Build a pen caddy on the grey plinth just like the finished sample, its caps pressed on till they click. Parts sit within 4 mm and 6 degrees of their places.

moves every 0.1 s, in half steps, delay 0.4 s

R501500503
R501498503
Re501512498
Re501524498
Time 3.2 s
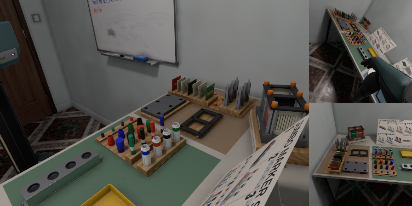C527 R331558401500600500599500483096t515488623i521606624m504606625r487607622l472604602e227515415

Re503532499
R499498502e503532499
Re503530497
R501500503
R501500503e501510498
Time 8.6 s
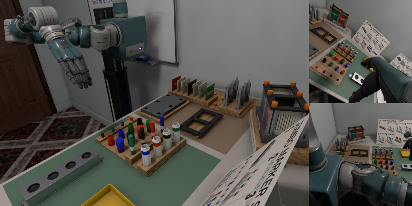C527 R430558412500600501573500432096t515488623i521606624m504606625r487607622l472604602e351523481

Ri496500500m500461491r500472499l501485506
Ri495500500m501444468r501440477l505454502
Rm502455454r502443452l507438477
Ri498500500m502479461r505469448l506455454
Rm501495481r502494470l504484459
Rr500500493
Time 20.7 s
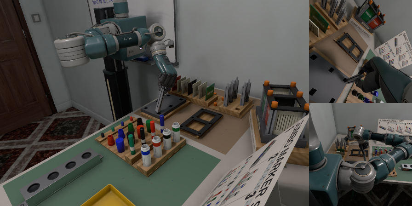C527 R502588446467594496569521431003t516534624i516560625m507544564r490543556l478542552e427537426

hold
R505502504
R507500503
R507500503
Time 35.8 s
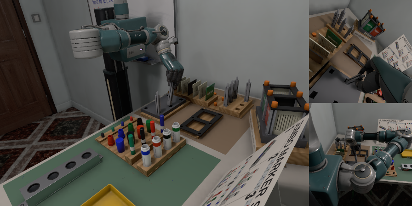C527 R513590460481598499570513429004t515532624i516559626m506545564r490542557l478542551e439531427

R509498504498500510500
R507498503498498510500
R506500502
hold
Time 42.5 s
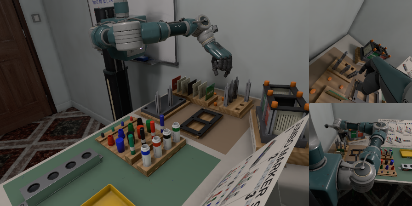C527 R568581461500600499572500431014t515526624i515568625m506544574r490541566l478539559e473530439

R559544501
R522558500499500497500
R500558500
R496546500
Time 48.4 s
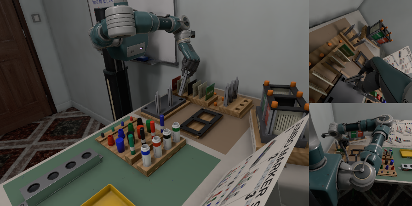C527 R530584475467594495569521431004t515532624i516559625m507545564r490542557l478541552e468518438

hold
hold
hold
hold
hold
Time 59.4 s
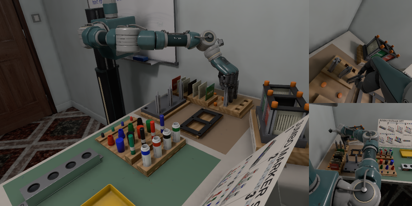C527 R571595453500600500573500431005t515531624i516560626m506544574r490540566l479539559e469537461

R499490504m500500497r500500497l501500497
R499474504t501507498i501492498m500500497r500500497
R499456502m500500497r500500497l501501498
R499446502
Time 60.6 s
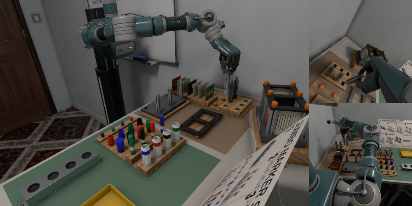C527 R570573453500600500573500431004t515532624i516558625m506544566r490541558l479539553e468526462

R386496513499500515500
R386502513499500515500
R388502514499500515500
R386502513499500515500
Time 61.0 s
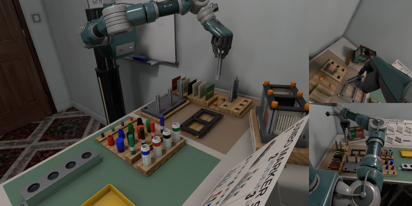C527 R558558454495600499573503431004t515532624i516558625m506545563r490542557l478541552e460517457

R386502513499500515500e423488478
R386500513499500515500
R386500513498500516500
R386502513498500516500
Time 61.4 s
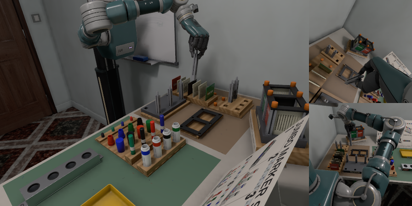C527 R535557456487599497572508431004t515532624i516558625m506545563r490542557l478541551e443514449

R390510514499500515500
R394524514499500515500
R415550511500500513500e440520490
R449584506e464534489
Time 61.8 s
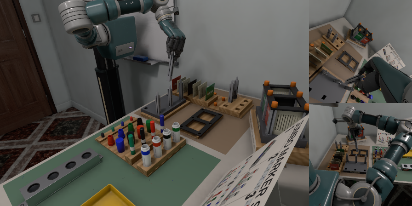C527 R511557458478597496571513431004t515532624i516558625m506545563r490542557l478541551e427512444

R477602504500502504500e488544487
R494606504e502546488
R499586504e504538491
R500562504e503530493
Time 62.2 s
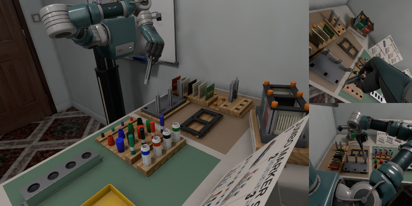C527 R490562460469595495570519431004t515532624i516558625m506545563r490542557l478541551e413514442

R499534504e498520495
R499514504e498508499
hold
hold
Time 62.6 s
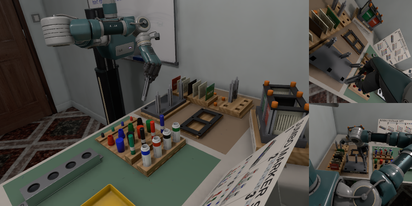C527 R487583460467594495569521431004t515532624i516558625m506545563r490542557l478541551e412523440

hold
hold
hold
hold
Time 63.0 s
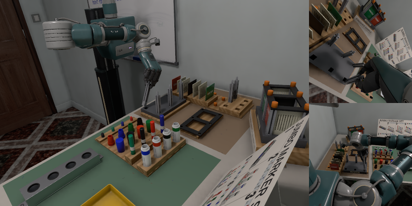C527 R486587460467594495569520430004t515532624i516558625m506545563r490542557l478541551e413525439

hold
R504510501500502500500
R507518498502504501500
R505518498
R502510501
R503506503
R505504504
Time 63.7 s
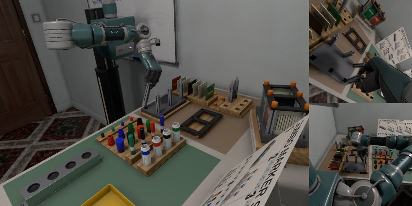C527 R487589460467594496568521430004t515532624i516558625m506545563r490542557l478541551e413525439

R507502503
R507500503
R507500503
R505500504499500497500
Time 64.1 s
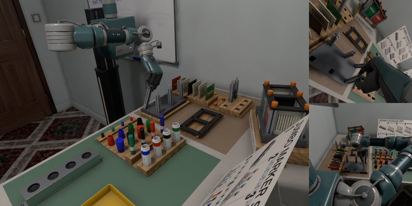C527 R487591459467594497568521430004t515532624i516558625m506545563r490542557l478541551e414526439

R497500503498500493500
R487500501500500487500
R478498502501500479500
R473498503500500477500
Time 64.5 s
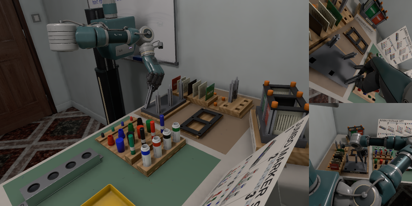C527 R489591459467594497568521430004t515532624i516559625m506545563r490542557l478541551e416527439

R471500502501500475500
R473502503500500477500
R473502503500500477500
R475504504500500478500
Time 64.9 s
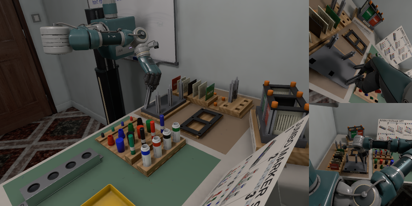C527 R487591459477597497570514430004t515532624i516559625m506545563r490542557l478541551e409528439

R484502503500500487500
hold
hold
R501500503500500500500
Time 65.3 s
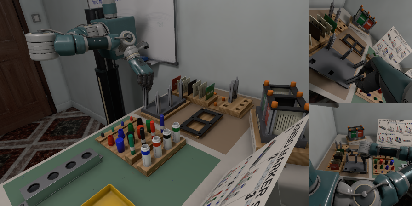C527 R482592459492600497571504430004t515532624i516559625m506545563r490542557l478541551e395533440

hold
hold
R499498504
hold
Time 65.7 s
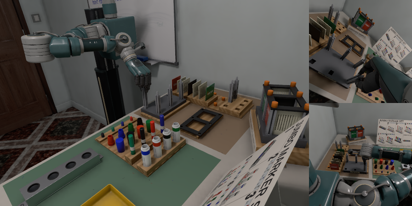C527 R481592459498600497571500430004t515532624i516559625m506545563r490542557l478541551e390534441

hold
hold
R501506503
R499514502501500498500
R499516502
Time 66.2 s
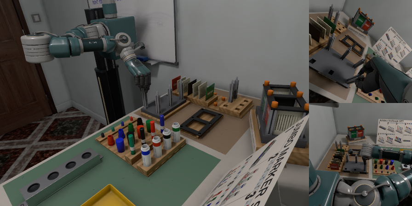C527 R480592459498600497571500430004t515532624i516559625m506545563r490542557l478541551e389534441

R499514502
hold
hold
hold
Rt500505499i501494498
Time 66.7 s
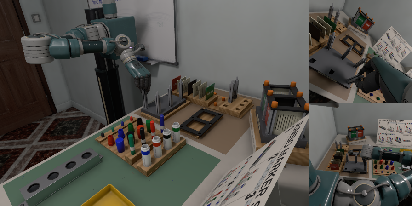C527 R480595459499600498571499430004t515532624i516559625m506545563r490542557l478541551e389536441

R499500502t500502500i500498500
R499498502t500499500i500501500
R499496502t500499500i500502500
R501496503t500498500i500502500
R501490503t500498500i499502500
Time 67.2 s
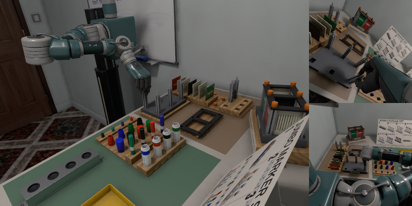C527 R480595459499600498571499430004t515532624i516559625m506545563r490542557l478541551e389536441

R500470504500498500500t500495500i499506500m500500502r500499501l500499501e490484503
R501448503t500497500m500501504r500499504l500499504e492474505
R516432504i500505500m500499506l500499503
R537430503m500500504l501498503
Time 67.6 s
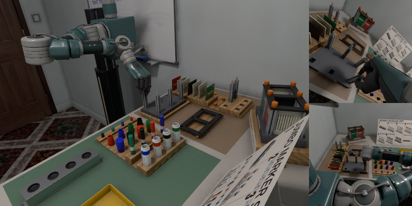C527 R480595459499600498571500429007t515530624i516561626m506545563r490542557l478541551e389536441

R573452506m500498505r500498504l501498503
R601480504l501499503
R616498505m500499504r500499503e615484490
R616500505501500498500r500500502l500500502e610486498
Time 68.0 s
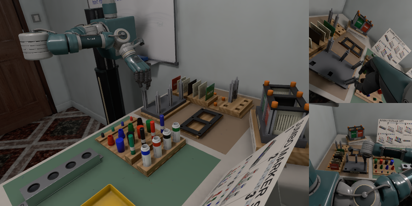C527 R481586459499600498571499430014t515527624i515567626m507545567r490541560l478540554e389531441

R613500506e603492504
R613500506r500501501l500501501e605498511
R616500505r500501501e601502516
R618500505501498498500e602500525
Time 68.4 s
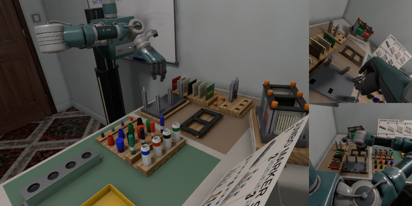C527 R497580459498600498572500430014t515527624i515568626m507543572r490539564l479538558e409526439

R618500505
R616500505
R616500503
R616500503499500497500
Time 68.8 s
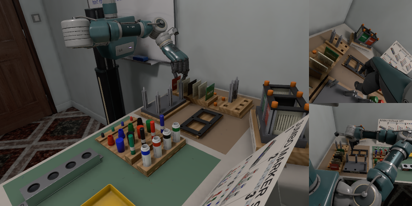C527 R523580460499600499572500430014t515527624i515568626m507543574r490540566l478539559e431525442

R616500503
R614502504e594518567
R606514503499500497500e588518573
R591528502
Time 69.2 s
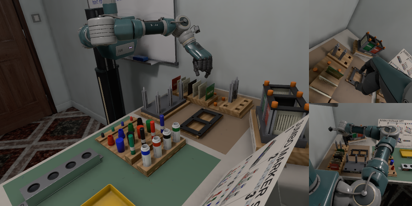C527 R548580461499600500572501431014t515527624i515568626m507543574r490540566l478539559e452526449

R556544499
R522556500499500497500
R501556498
R496548499
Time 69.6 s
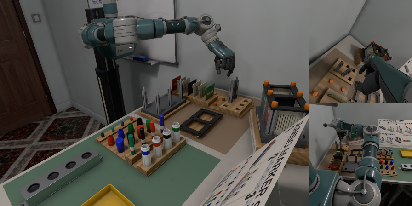C527 R571581462499600500572501431014t515527624i515568626m507543574r490540566l478539559e471529463

R498528499
R497510501
hold
hold
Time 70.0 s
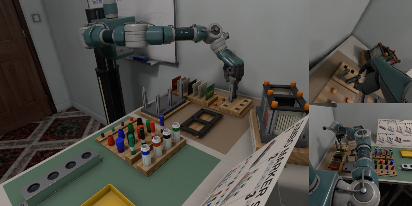C527 R579592462499600500572501431014t515527624i515568626m507543574r490540566l478539559e477536469

hold
hold
hold
Rt500504500i500494500
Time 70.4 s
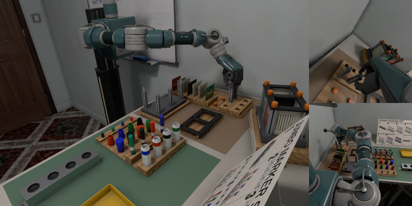C527 R578595462500600500572500431014t515527624i515568626m507543574r490540566l478539559e477538469

hold
Rt500504500i500494499
Rt500504500i501493500
hold
Rt500501500i500499500
Rt500504499i500496498
Rt501508498i501493497m500500497r500500497l501500498
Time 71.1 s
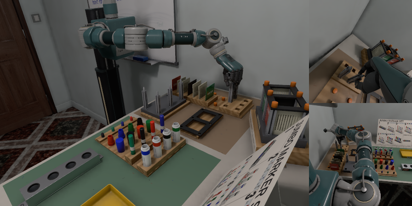C527 R578595462500600500572500431007t515530624i515562626m507543574r490540566l478539559e477538469

R499490502
R499474502t501508498i501492498m500500497r500500497l501500497
R499458502m500500497r500500497
R499450504m500500497l500500498
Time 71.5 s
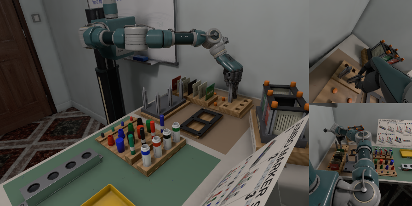C527 R578595462500600500572500431005t515531624i516559626m507543574r490540566l478539559e477538469

R499434504m500500497r500500497l500500498e504468506
R499414504e501454509
R497394503m500500497r500501497l501501498
R492390504
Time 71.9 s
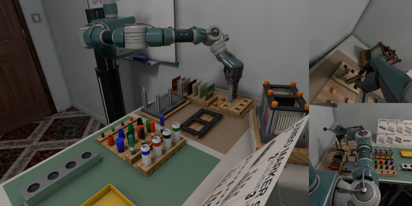C527 R578592461500600500572500431004t515532624i516558625m507543571r490540563l479539557e477536469

R474400505499500504500
R444424513499500508500m500501498r500501498l500501499
R415452517498500510500e447458459
R397478519500500513500e435466450
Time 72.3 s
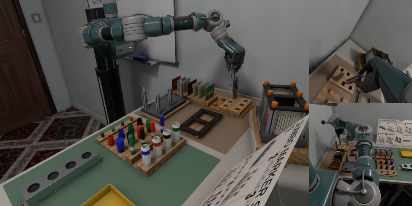C527 R578575462500600500572500431004t515532624i516558626m507544567r490540559l479540554e476527470

R390494519499500515500
R390500521498500516500
R392502521498500516500
R391502523501500515500e438486466
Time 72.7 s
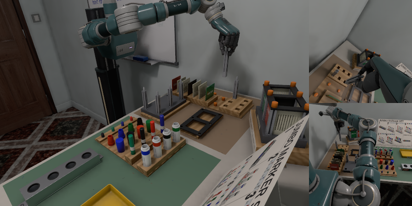C527 R571559463497600499572502431004t515532624i516558626m507544564r490541557l479541552e470518465

R391502523501500515500e437486470
R392502521498500516500e440488473
R392502521498500516500e439492475
R392500521500500517500e439490479
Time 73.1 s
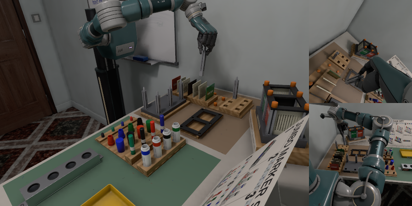C527 R546557467487599498572508431004t515532624i516558626m507545564r490542557l479541552e456514456

R395512523501500515500
R402532521499500515500
R425562517500500513500
R458590510
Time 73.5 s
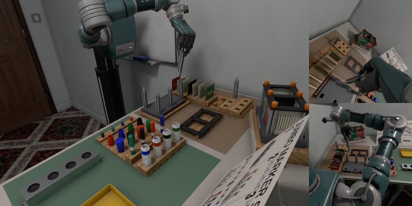C527 R523557470477597497571514431004t515532624i516558626m507545564r490542557l479541552e443511450

R485602507e501544485
R496600505
R499582504
R499560504
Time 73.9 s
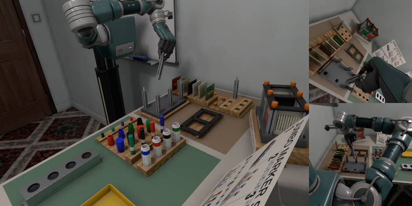C527 R504561473469595496570519431004t515532624i516558626m507545564r490542557l479541552e432512445

R500534504
R500514504
hold
hold
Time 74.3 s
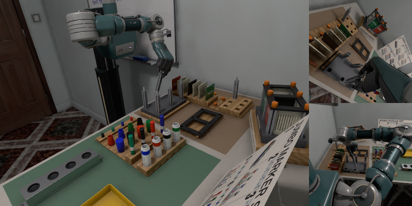C527 R501583474467594496569521431004t515532624i516558626m507545564r490542557l479541552e434521443

hold
hold
hold
R501502503500502500500
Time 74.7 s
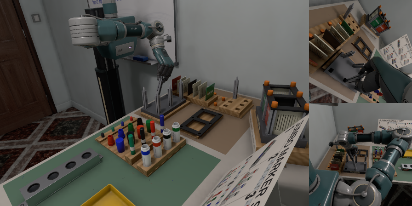C527 R501588474467594496569521431004t515532624i516558626m507545564r490542557l479541552e434524443

R502506501500504500500
R504508501500506500500
R503508503500506500500
R503508503
R501508503
R503506503
R505504504
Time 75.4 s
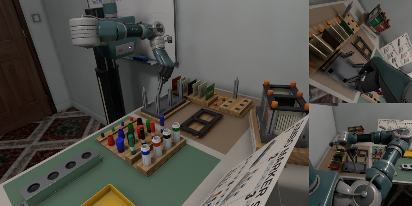C527 R501589474467594497568521430004t515532624i516558626m507545564r490542557l479541552e435524443

R507502503
R506500502
R506500502
R505500504
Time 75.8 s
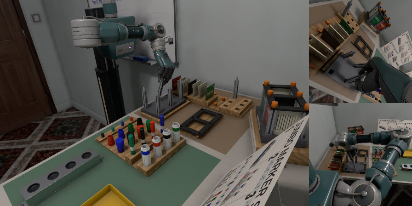C527 R502590474467594498566522428004t515532624i516558626m507545564r490542557l479541552e436525443

R499500504500500494500
R489500502500500487500
R478498502501500481500
R473498503500500477500
